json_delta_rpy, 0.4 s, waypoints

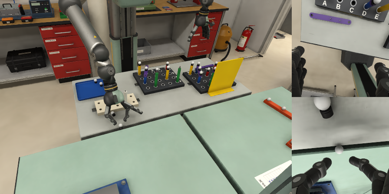R 727 -407 895, 48 1 -88, 10 99 7, 32, tips 0 -26 145, 23 100 132, 0 24 147, -23 102 129. L 414 318 1052, 0 0 -100, 0 -100 0, 126, tips 0 76 145, 23 -74 147, 0 -74 147, -23 -74 147. Base. Camera 1276 -611 1540, -64 40 -65, 50 87 4

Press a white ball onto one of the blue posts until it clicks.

{"right": {"position": {"x": -1.0, "y": 0.2, "z": -20.2}, "thumb": {"thumb_x": 0.0, "thumb_y": 0.0, "thumb_z": 0.2}, "index": {"index_x": 0.0, "index_y": 3.8, "index_z": -3.6}, "middle": {"middle_x": 0.0, "middle_y": 0.6, "middle_z": -0.2}, "ring": {"ring_x": 0.0, "ring_y": -0.2, "ring_z": 0.2}}, "left": {"position": {"x": 0.1, "y": -0.1, "z": 0.0}}, "base": {"forward": 0.2, "left": 0.0, "turn_left": 0.0}}
